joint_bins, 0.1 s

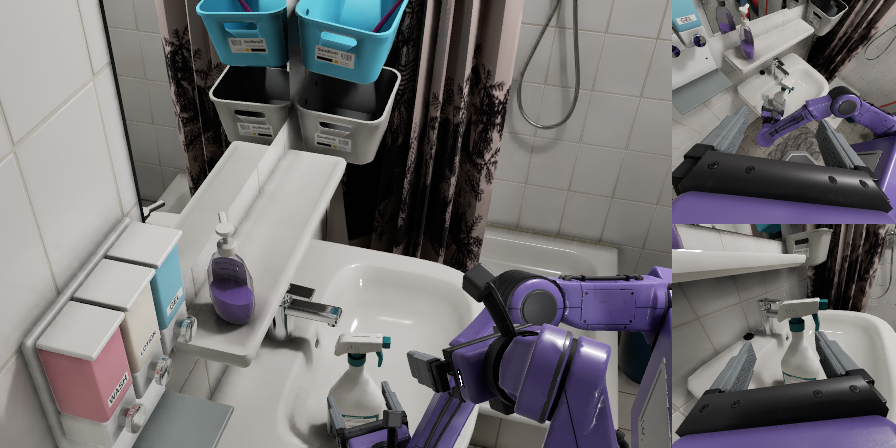R joints 108 -20 41 72 13 147 76, 559 -67 126, 52 -85 -10, -85 -52 6, 83. L joints 141 61 96 104 -21 -94 -144, 399 144 517, 43 -64 -64, -81 -59 4, 94. Torso joints 757. Camera 377 726 1143, 21 -75 -62, -96 -27 0

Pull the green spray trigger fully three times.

127 129 125 129 129 131 129 225 128 128 128 128 128 128 128 255 128
